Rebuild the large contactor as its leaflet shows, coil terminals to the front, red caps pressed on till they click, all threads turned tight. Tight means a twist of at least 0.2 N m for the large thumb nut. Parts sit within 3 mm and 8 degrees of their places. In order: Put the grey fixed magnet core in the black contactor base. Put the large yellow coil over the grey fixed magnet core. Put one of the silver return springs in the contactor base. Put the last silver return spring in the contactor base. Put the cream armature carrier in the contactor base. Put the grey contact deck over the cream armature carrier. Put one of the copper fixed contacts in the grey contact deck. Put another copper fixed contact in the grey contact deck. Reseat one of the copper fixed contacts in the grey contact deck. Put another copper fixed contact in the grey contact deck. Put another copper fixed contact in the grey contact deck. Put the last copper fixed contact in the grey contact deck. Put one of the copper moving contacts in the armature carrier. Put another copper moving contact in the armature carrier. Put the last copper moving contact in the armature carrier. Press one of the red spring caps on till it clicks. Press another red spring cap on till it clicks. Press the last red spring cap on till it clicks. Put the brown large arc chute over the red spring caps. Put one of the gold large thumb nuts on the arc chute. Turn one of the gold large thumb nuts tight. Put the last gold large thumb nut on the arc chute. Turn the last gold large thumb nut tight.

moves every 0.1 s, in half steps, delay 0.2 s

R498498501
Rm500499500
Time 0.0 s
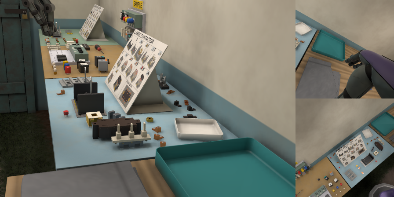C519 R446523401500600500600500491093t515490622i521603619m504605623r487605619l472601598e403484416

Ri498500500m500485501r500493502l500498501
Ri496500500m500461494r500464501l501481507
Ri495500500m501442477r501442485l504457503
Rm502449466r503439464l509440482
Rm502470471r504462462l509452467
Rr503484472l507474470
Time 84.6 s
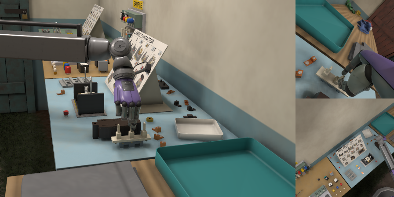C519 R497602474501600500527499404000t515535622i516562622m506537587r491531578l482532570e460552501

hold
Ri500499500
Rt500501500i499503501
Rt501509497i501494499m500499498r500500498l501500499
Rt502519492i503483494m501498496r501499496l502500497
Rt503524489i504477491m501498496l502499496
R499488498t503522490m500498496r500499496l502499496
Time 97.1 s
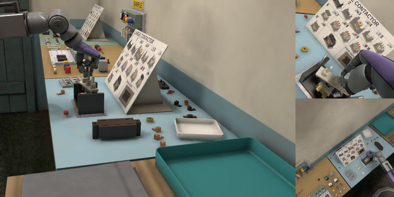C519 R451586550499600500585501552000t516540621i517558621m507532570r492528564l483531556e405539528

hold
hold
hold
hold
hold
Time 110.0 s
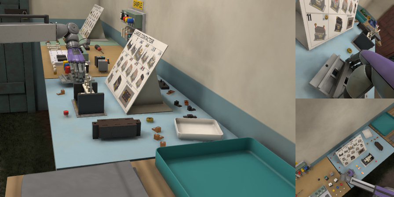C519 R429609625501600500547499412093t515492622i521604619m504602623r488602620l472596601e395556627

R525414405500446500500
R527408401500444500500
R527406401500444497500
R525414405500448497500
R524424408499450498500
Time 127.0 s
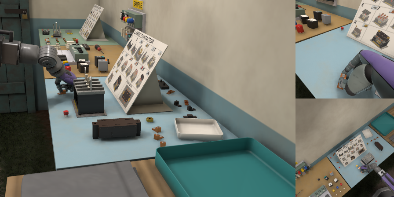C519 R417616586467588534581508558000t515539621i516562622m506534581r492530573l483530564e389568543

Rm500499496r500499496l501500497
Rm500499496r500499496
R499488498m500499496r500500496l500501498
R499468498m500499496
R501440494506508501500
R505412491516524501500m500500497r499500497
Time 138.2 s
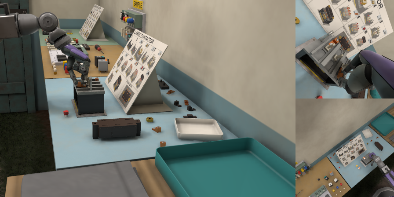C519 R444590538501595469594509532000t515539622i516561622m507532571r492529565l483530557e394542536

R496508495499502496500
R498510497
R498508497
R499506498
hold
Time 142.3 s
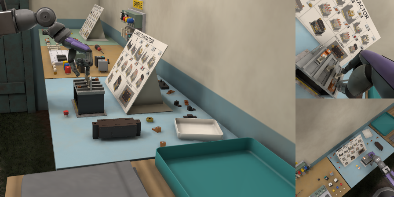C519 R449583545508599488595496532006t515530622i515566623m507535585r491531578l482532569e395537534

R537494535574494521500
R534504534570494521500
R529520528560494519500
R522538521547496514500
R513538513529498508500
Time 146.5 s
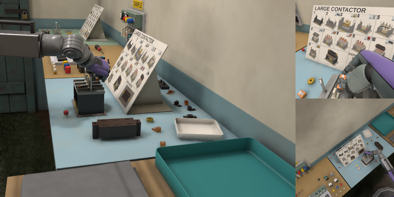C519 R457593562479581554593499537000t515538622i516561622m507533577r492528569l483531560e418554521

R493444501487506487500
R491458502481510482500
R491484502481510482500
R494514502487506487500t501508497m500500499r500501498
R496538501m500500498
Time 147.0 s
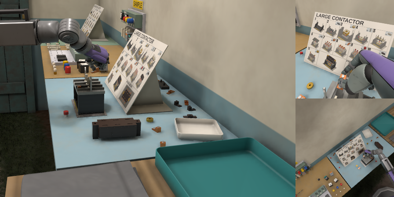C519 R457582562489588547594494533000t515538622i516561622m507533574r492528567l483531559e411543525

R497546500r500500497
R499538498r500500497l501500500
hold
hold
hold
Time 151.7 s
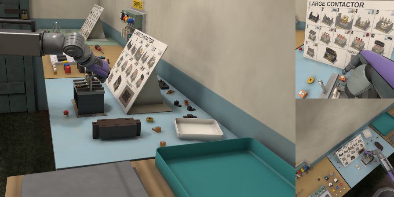C519 R457594562477581553594506532002t515532622i516565623m507533572r492529566l483531557e419553522

R490436523m500500507r500500505
R483454554499500498500m500500508r499502508l499501509
R477474584499498498500t500498500m500503508r499502506
R474484609496496498500i499501500m500503508r499502505l500501504
R475484624492494496500r500501503l500501502
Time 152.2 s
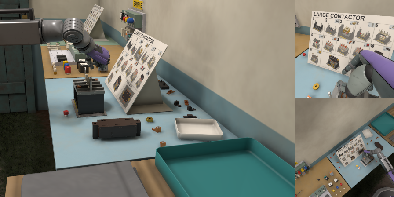C519 R456582567477582553595506532003t515531622i516565623m507533578r492529572l483531563e417543526

R481482632488492494500r500501502l500501502
R488480634483490491500l500501502
R498478634477486487500r500500501l500501503
R507478632472480484500
R518476630466476479500m499500501
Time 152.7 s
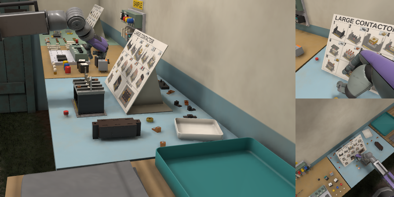C519 R451578600478588542592505538006t515530622i515566623m507536586r491531577l482532568e415536561

R529474632461472472500
R542474625456468466500l500500501
R551478615452464461500
R559478601452460454500
R563480588453460450500
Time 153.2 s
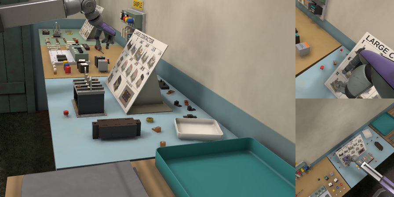C519 R459573631493600507582502557006t515530622i515566623m506536587r491531578l482533570e422526599

R560482567461464450500
R558486551466466453500
R547498534475474461500
R536516523484480470500
R520550510491488482500
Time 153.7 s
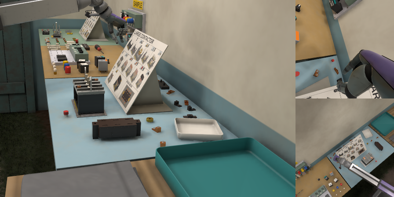C519 R475569650534591476560499580006t515530622i515566623m506536587r491531579l482532570e425527622

R509580498495494491500
R503606498498498494500
R504618499498498494500
R504624502498496494500
R506616501499496496500
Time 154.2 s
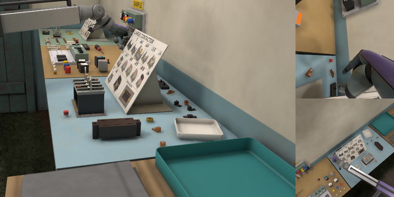C519 R480586652547584473553497585006t515530622i515566623m506536587r491531579l482532570e425547624

R503592500499496496500
R502564499
R499534498
R499512498
hold
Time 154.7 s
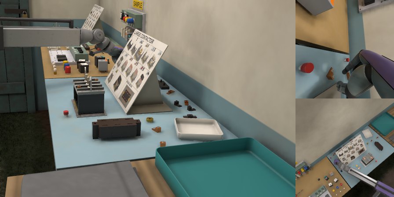C519 R482610653551582473551497586006t515530622i515566623m506536587r491531579l482532570e425566624

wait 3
R499496498
hold
R499496498
R499496498
hold
hold
R499508498502498499500
R497520500502496499500
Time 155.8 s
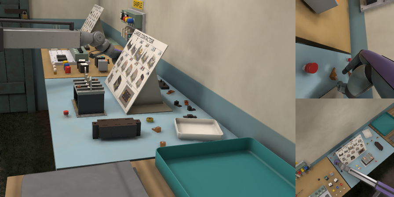C519 R482611653551582473551497586006t515530622i515566623m506536587r491531579l482532570e426566624

R497526500500496500500
R499522498t500502500i500498500
Rt500505500i501495499
R498502497
Rt500504500
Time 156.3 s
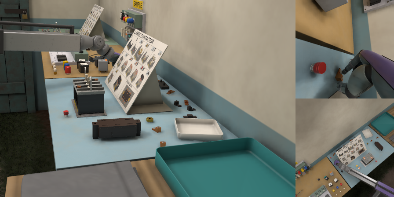C519 R482616653551582474549497587005t515530622i515565623m506536587r491531579l482532570e426570624

Rt500504500i499503500
R499498498t500504500i499504501
Rt500504500
Rt500504500
Rt500504500i500498500
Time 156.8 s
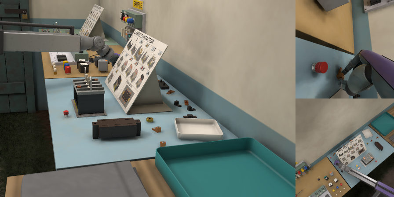C519 R481616653551582474549497587000t515537622i515564622m506536587r491531579l482532570e426571624

Rt500505500i501496500
Ri501495499
Rt500503498i500497499
Rt501509495i501492498m501499497r500499497l501499498
Rt502515493i502487497m501498496r500499496l501499496
Rt502516493i502486497m501498496r500499496l502499496
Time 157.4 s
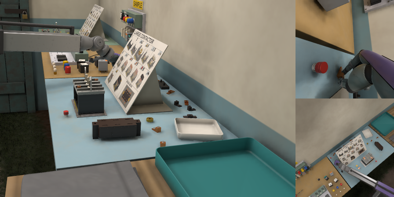C519 R482616653551582474549497587000t515539623i516563622m506536587r491531579l482532570e426571624

Rm500498496r500499496l502500496
Rm500498496r500499496l502500496
Rm500498496r500499496l501499496
Rm500498496r500499496l500499496
Rm500498496r500499496l500499496
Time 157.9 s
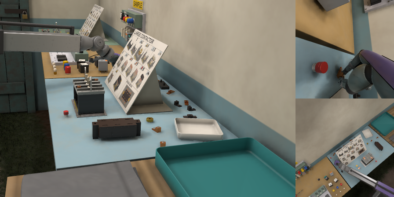C519 R482616653551582474549497587000t516540622i516561622m506535583r492530573l484531563e426571624

R499486498m500498496r500499496
R499468498m500499496r500499496l501500498
R499440498m501499496r500500496l500501498
R499412498m501499496r500500496
R499388498t501515494m500499496
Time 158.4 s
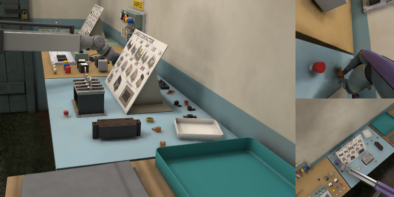C519 R482613653551582474549497587000t516540622i516561622m506534580r492528568l484530558e426566624

R497374500m500499496r500500497
R496368498m500499496
R497364500m500499496
R500372500m500499496r500501498
R501380502
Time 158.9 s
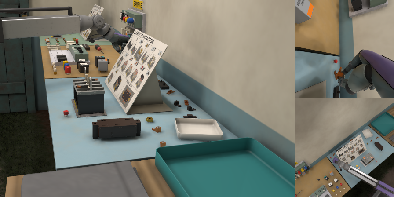C519 R481584653551582474549497587000t515539622i516561622m507533575r492528565l483531556e425540624

R497398492m500500497
R486422473500504500500
R473452443500512503500
R459476415501520504500
R453498397499524506500
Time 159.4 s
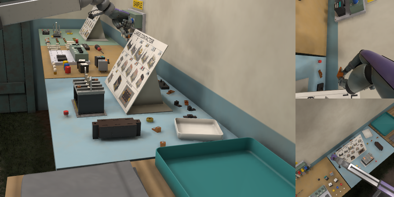C519 R481561652551582474550497587000t515539622i516561622m507532571r492529564l483531556e425523623

R448514388501524507500
R446522382501526507500
R445524381501528507500
R446522382499528508500
R446522382502526509500
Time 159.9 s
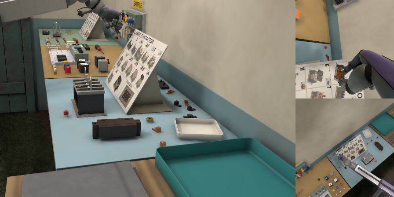C519 R468562624540585465567499574000t515539622i516561622m507532570r492529564l483531556e411523601

R446524379502526509500
R445524381501526507500
R446522382501528507500
R445522381502528509500
R446522379502528509500
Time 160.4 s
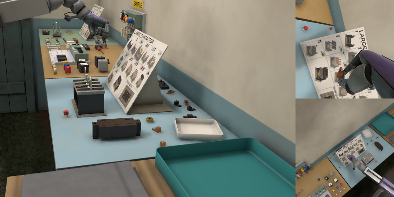C519 R455568595526588459581502558000t515539622i516561622m507532570r492529564l483531556e399527581

R446522379503526508500
R449522385502526506500
R453520394502524506500
R462536416502520506500
R474562441501514504500
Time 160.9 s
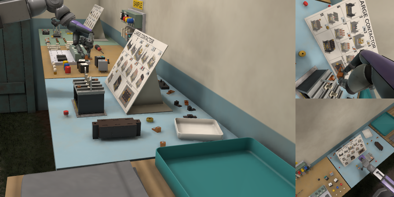C519 R443573569514590458591505541000t515539622i516561622m507532570r492529564l483531556e391530564

R484576467
R492572486
R496550495t503516493i502488497
hold
hold
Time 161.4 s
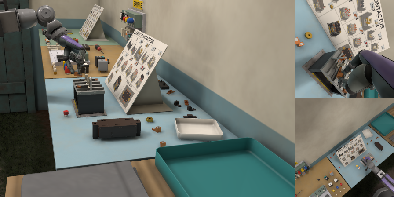C519 R437587556507590458595508532000t515539622i516561622m507532570r492529564l483531556e386541555

R499498498
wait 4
R499500498
hold
hold
hold
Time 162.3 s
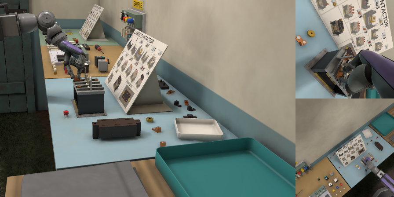C519 R437590556507590458595508532000t516540622i516561622m507532570r492529564l483531556e386543555

R499502498503500498500
R499506496504500495500
R499508496
R498508497
R499506498
hold
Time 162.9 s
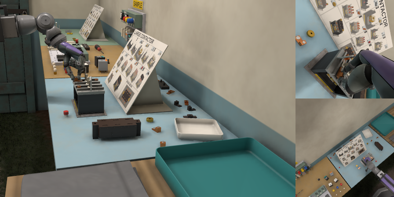C519 R437592556509591459595505532000t516540622i516561622m507532570r492529564l483531556e385545554

R503498500
R503498500
R499502498504500489500
R495504496507500479500
R492502493506502482500t502515494
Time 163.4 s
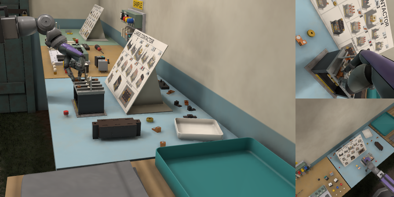C519 R438593556509591459595505532000t516540622i516561622m507532570r492529564l483531556e385546555

R497500492501502492500
R499502496489500496500
R497504502479500493500
R495506506475500491500
R495506506479500493500
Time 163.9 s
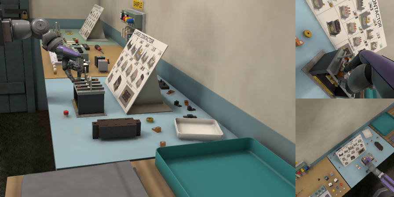C519 R437594555518589458595495531000t516539622i516561622m507532570r492529564l483531556e380550555

R498502504488500497500
hold
R499500498
hold
hold
